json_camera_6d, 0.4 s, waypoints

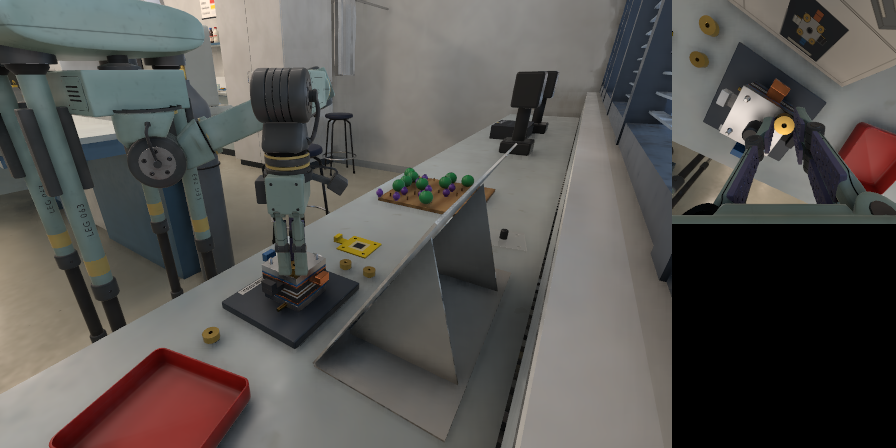R -67 56 535, 1 91 42, -3 42 -91, 24. Base. Camera 386, -1 -91 -42
{"arm": {"position": [-0.067, 0.056, 0.535], "rotation": [0.999, 0.005, -0.033, -0.032, 0.418, -0.908], "gripper": 0.024}, "base": [0.000, 0.000, 0.000]}

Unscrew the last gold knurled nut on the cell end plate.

{"arm": {"position": [-0.069, 0.056, 0.535], "rotation": [0.633, -0.330, 0.701, 0.774, 0.257, -0.578], "gripper": 0.022}, "base": [0.000, 0.000, 0.000]}
